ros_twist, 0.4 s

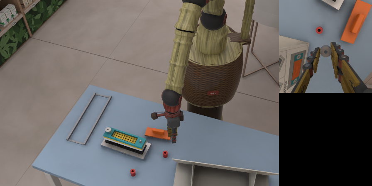R 522 -239 124, 0 1 -100, -100 -8 0, 28. Base. Camera 1523 -297 1489, -69 -5 -72, 1 100 -8

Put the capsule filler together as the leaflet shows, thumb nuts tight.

twist: {linear: {x: -0.014, y: -0.187, z: 0.041}, angular: {x: 0.01, y: 0.00, z: 0.71}}
gripper: {position: 0.022}
cmd_vel: {linear: {x: 0.000, y: 0.000}, angular: {z: 0.000}}
